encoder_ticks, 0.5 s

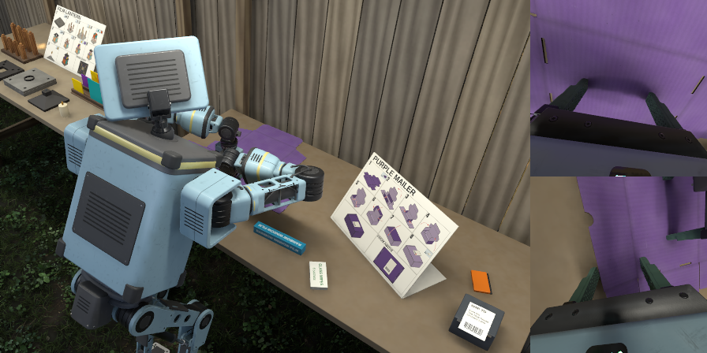R joints 112 29 -99 127 60 -71 9, 401 -27 45, 24 26 -93, 97 2 25, 72. L joints 111 19 -96 86 82 -81 66, 536 65 15, 2 0 -100, -3 -100 0, 103. Torso joints 371. Base. Camera -785 -965 1324, 66 42 -62, 57 -82 4
3323,2377,923,3490,2733,1235,2155,72,3316,2266,958,3022,2982,1130,2799,103,371,0,0,2048

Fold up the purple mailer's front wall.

3372,2403,962,3405,2824,1289,2035,70,3302,2263,947,3014,2973,1142,2795,104,370,0,0,2048
